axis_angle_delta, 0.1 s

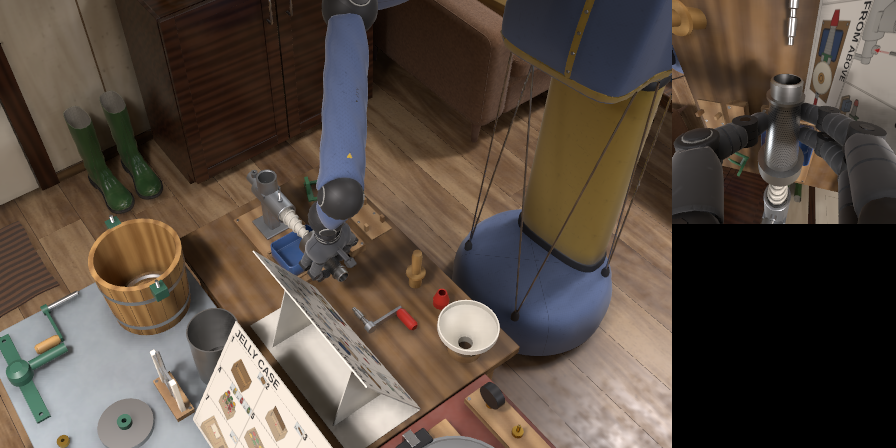R 875 -43 149, -19 -23 -95, 98 -9 -18, 30, tips 0 -27 176, 15 24 178, -15 27 178. Base. Camera 1585 859 1621, -41 -51 -76, -75 66 -3

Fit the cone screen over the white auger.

position: -0.4 -2.0 0.0; rotation: -0.99 0.04 -0.10 0.9; gripper: 1.6; thumb: 0.0 2.9 -1.3; index: 0.0 -2.4 -0.9; middle: 0.0 -2.3 -0.8
base: 0.0 0.0 0.0
